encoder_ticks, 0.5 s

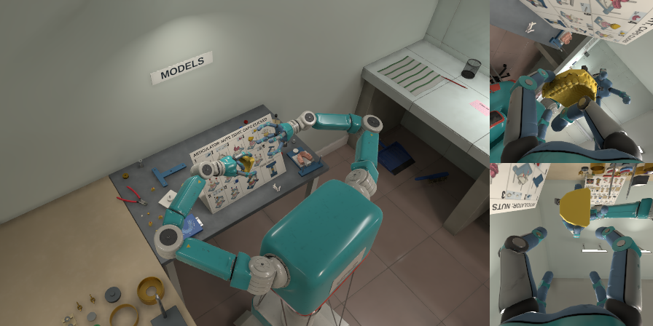R joints 59 78 -39 120 162 -27 -109, 425 -126 317, 17 99 -1, -70 13 70, 94, tips 0 -54 123, 53 0 124, 0 54 123, -54 0 124. L joints 89 52 -66 101 -35 42 39, 428 -25 258, -15 -91 -38, 99 -17 0, 20, tips 0 -23 85, 40 0 124, 0 -56 123, -40 0 124. Torso joints 371. Base. Camera -296 696 1474, 46 -45 -77, -69 -72 2
2718,2937,1601,3418,3895,1737,805,94,0,-54,123,53,0,124,0,54,123,-54,0,124,3066,2643,1293,3194,1645,2527,2486,20,0,-23,85,40,0,124,0,-56,123,-40,0,124,371,0,0,2048

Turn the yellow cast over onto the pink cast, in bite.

2708,2926,1616,3419,3877,1742,822,95,0,-53,123,54,0,124,0,54,123,-54,0,123,2971,2559,1413,3166,1725,2449,2392,19,0,-23,85,29,0,123,0,-56,123,-29,0,122,370,0,0,2048
